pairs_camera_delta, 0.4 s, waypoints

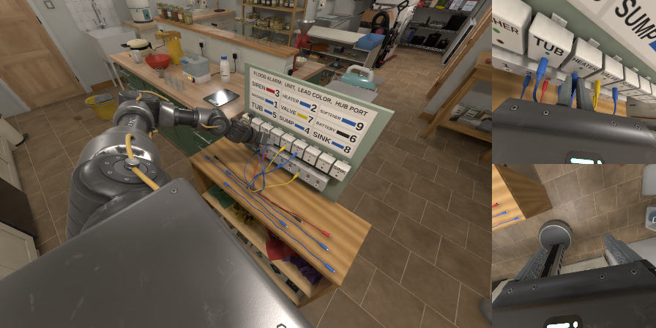R 510 306 129, 0 68 73, 67 54 -51, 110. L 106 -98 833, 69 12 72, 68 25 -69, 10. Base. Head 48 47. Camera 746, 0 -68 -73

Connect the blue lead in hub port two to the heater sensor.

R: position x=+1 y=-1 z=+1 rotation rx=-0.1 ry=+0.0 rz=+0.0 | L: position x=+10 y=-10 z=+8 rotation rx=+0.3 ry=+0.0 rz=-0.4 grip=-10 | head pan=-0.2 tilt=+0.0
